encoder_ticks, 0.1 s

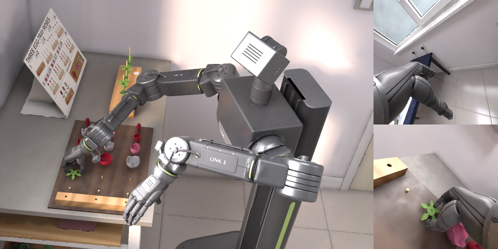R joints 59 41 -74 88 32 -68 70, 609 -214 23, 0 0 -100, 96 -26 0, 21, tips 13 16 104, 13 63 105, 5 36 62, -8 34 55, -18 33 50. L joints -17 131 32 118 93 -65 73, 484 273 353, 0 0 -100, -94 -34 0, 81, tips 13 10 103, 18 -89 104, 3 -90 105, -11 -90 102, -24 -88 86. Torso joints 687. Base. Camera 726 1116 1402, -28 -71 -65, -95 29 10
2716,2509,1202,3051,2413,1277,2843,21,13,16,104,13,63,105,5,36,62,-8,34,55,-18,33,50,1852,3538,2417,3393,3105,1303,2884,81,13,10,103,18,-89,104,3,-90,105,-11,-90,102,-24,-88,86,687,0,0,2048

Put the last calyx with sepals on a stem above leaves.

2716,2510,1202,3052,2413,1277,2843,20,13,17,104,13,61,105,5,37,62,-8,34,55,-18,33,50,1852,3538,2417,3393,3105,1303,2884,81,13,10,103,18,-89,104,3,-90,105,-11,-90,102,-24,-88,86,687,0,0,2048
